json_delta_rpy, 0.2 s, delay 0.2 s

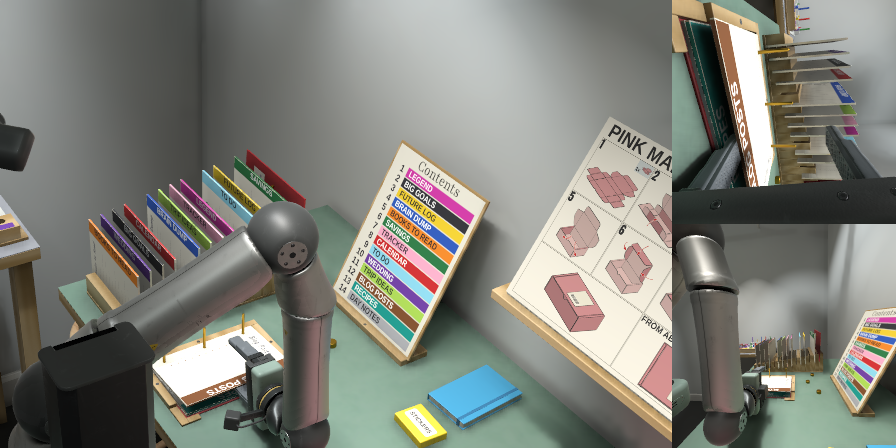R 163 -358 63, 99 -3 -14, 14 0 99, 80. Camera -1069 356 1282, 68 -49 -54, -56 -83 6

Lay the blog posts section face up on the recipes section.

{"arm": {"position": {"x": -15.3, "y": 0.3, "z": 22.7}, "rotation": {"roll": -1.5, "pitch": 1.7, "yaw": 1.7}}}
